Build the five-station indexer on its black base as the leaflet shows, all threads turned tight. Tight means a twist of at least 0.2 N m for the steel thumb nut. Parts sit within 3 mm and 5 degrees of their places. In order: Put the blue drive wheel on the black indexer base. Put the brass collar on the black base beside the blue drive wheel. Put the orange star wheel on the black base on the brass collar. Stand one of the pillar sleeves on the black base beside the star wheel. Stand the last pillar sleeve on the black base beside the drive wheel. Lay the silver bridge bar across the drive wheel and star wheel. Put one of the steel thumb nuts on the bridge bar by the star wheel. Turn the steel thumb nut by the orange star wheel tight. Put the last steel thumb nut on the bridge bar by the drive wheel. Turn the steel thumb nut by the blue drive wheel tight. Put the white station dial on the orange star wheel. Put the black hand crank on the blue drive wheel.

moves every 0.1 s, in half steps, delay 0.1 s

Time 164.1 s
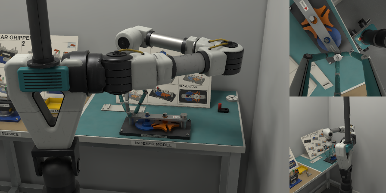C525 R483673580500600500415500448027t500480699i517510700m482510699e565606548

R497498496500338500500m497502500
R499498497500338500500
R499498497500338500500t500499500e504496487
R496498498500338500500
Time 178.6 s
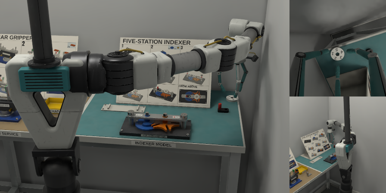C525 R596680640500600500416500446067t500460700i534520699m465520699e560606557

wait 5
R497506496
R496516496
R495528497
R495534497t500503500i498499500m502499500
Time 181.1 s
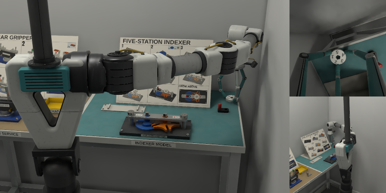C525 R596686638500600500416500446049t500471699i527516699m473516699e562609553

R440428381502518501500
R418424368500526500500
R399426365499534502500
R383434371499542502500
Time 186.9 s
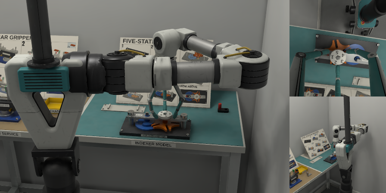C525 R517672575500600500414500551064t500462699i533519699m466520699e573600506

R498462499t500502500i498499500m502498500
R506444501t500508500i494496500m507496500
R521436506500496500500t500504500i497498500m504497500
R554440522500490500500t500504500i497498500m504498500e500502482
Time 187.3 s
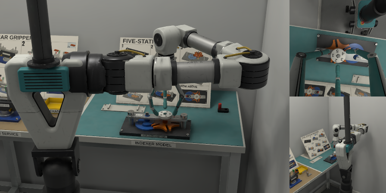C525 R517668575500600500414500551059t500465699i531518699m469518699e573600506

R590450538500482500500t500503500i497498500m504498500e499502475
R622468551500476500500e499502475
R642482557501474498500t500501500i499499500m501499500e498504486
R650496563501472498500t500505499i494496499m506496499e499504497
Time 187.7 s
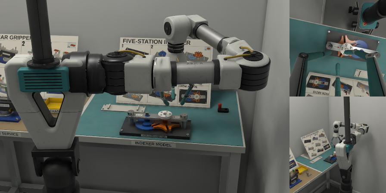C525 R531660581499600500410499543047t500470699i526515699m475515699e573600503

R651504566501472498500t500501500i499499500m500499500
R651514568501472498500t500502500i497498500m504498500
R651522570502472496500t500498501i502501501m497502501
R647532573502474496500
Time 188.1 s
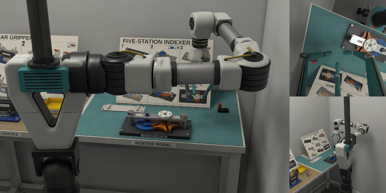C525 R551660590499600500405499531042t500472699i524513699m477513699e573601505

R638542577502474496500
R623552576502478496500
R602560573502482496500
R569556559502488496500
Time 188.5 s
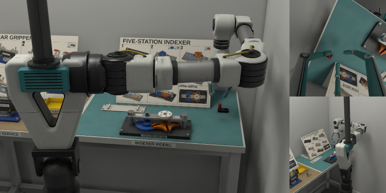C525 R576668604499600500401499517045t500471699i525514699m475515700e573602516

R540544542502492496500
R517528524
R505512512
hold
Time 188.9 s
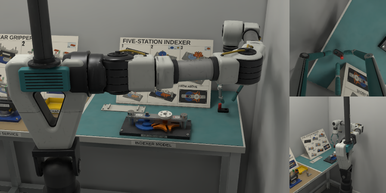C525 R583675611500600500401500512045t500471699i525514699m475515700e572603521

hold
hold
hold
R496508498
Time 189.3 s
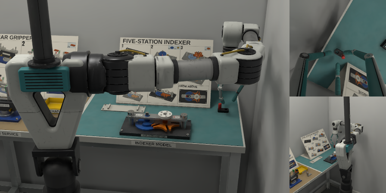C525 R583675611500600500401500512045t500471699i525514699m475515700e572603522

R496520498
R496536498
R496544498
R498548499
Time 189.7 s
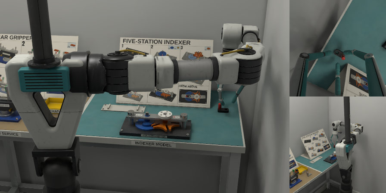C525 R583678611500600500401500512045t500471699i525514699m475515700e572604522

R498544499t500503500i497499500m503498500
R497536496t500505500i496498500m505497500
R497524496i496498500
Rt500505500i496498500m505497500
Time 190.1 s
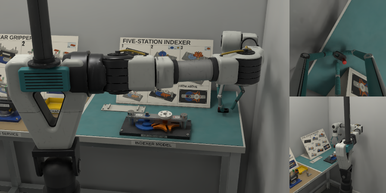C525 R583686611500600500401500512037t500475699i522513699m478513700e572605522

Rt500505500i496498500m505497500
Rt500505500i496498500m505497500
Rt500505500i496497500m505497500
Rt500499500i496497500m501500500
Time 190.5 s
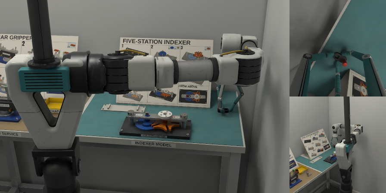C525 R583687611500600500401500512028t500480700i518511699m483510700e572605522

Rt500504499i495497499m506497498
Rt500508497i490495496m511494495
Rt500507498i493497497m509495497
Rm508496497
Rt500504499m507496498
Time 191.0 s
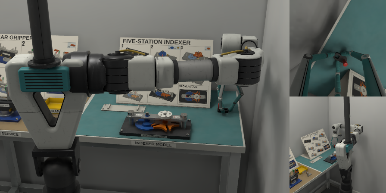C525 R583687611500600500401500512025t500482699i517509699m484509699e572605522

Ri492497498
hold
R487488494
R469474487
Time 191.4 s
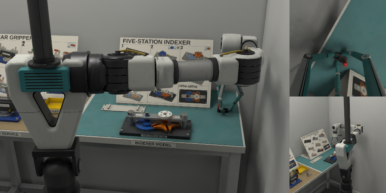C525 R583687611500600500401500512025t500482699i517510699m484509699e572605522

R436456475500502500500
R399442461
R366434447
R345432439
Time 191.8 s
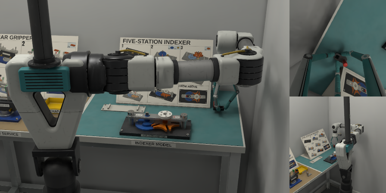C525 R576682608500600501401500513025t500482699i517510699m484509699e572604518

R336434434t500505499i492496497m509496497
R330438434499502502500t500506499i491495497m510495497
R329444431t500507498i490495496m511495496
R324448431
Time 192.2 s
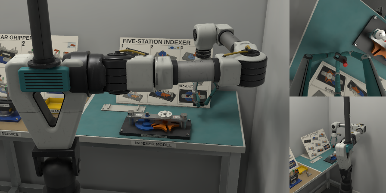C525 R552673599501600501401501513024t500482699i517510699m484509699e573601512

R325452429
R323458430
R324470431
R331486432497502501500
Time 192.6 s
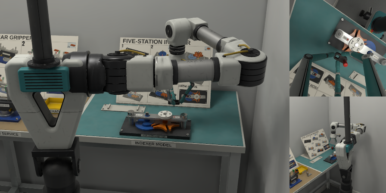C525 R525665589501600501401501514024t500483699i517510699m484509699e573601514

R358504441
R397520456e494506553
R437526473
Rt500503499i492497498m508496498
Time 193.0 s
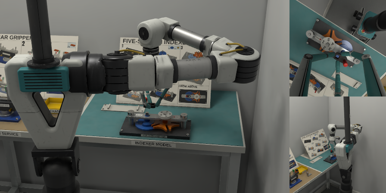C525 R502665579501600500401501515024t500483699i517510699m484509699e571604526

hold
hold
hold
hold
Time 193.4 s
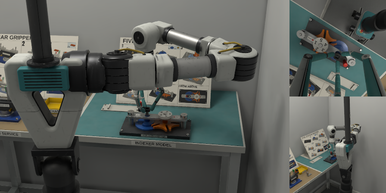C525 R499668578501600500401501515025t500482699i517510699m484509700e571603529

R496502498499498502500
R497504496500496500500
R499508497500494500500
R499508497
R498510499
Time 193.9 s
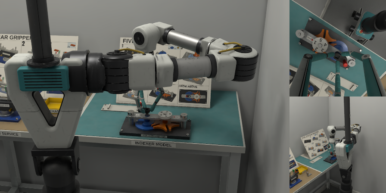C525 R499669578500600500401500513025t500482699i517510699m484509700e571604528

R498508499
R496506498
hold
hold
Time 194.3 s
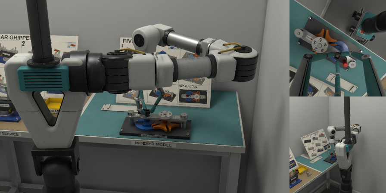C525 R499670578500600500401500512025t500482699i517510699m484509700e571604528

hold
hold
R498504499500506500500
R498510499500510500500m509497497
R498512499
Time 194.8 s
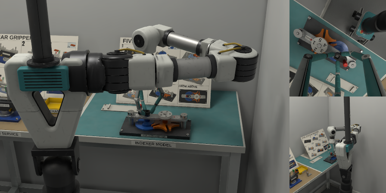C525 R499671578500600500401500514025t500482699i517510699m484509700e571604528

R498510499
hold
hold
hold
Rt500502500i495498499m505498499
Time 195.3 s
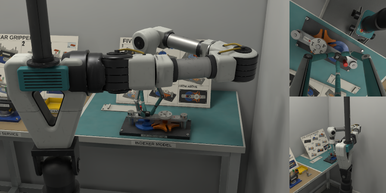C525 R499672578500600500401500516025t500482699i517510699m484509699e571604528

Rt500499500i500500501m500500501
Ri501501500m499500500
Rt500498500i501501500m499501500
Rt500498500i502501499m498501499
R497496496t500497500i502502500m498502500
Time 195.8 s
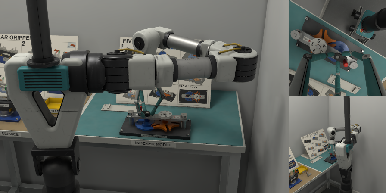C525 R499673578500600500401500516028t500480699i519511699m483510700e571604528

Rt500494500i505503500m495503500
Ri503502500m495503500
Ri502501500
Rt500498500
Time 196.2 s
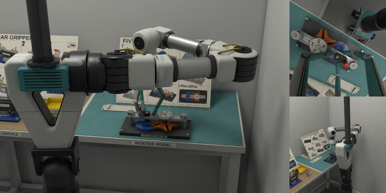C525 R499672578500600500401500516040t500474699i523513699m477514699e571604528

R498492499
R496482498
R496462498
R496440498
R492422503
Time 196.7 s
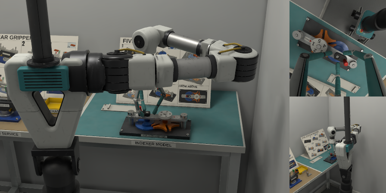C525 R499670578500600500401500516041t500473699i523513699m477514699e571604528

R487410509
R482412513
R479424514e492486538
R483444512e493486528
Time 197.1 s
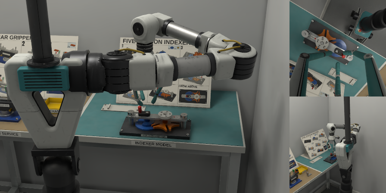C525 R497657579500600500401500516041t500473699i523513699m477514699e570602534

hold
R492482503
hold
hold
